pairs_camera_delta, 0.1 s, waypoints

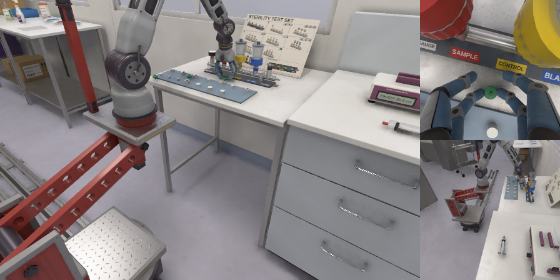R 82 -333 1287, 8 67 73, 93 21 -29, 44, tips 18 -30 146, 18 30 147, -18 20 148, -18 -18 147. Base. Camera 1316, 0 -83 -55

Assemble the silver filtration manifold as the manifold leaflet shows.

position x=+6 y=-38 z=-34 rotation rx=+0.1 ry=-0.3 rz=-0.3 grip=+1 thumb thumb_x=+0 thumb_y=+0 thumb_z=+0 index index_x=+0 index_y=+0 index_z=+0 middle middle_x=+0 middle_y=-6 middle_z=-2 ring ring_x=+0 ring_y=+8 ring_z=-3 | base forward=+0 left=+0 turn_left=+0.0
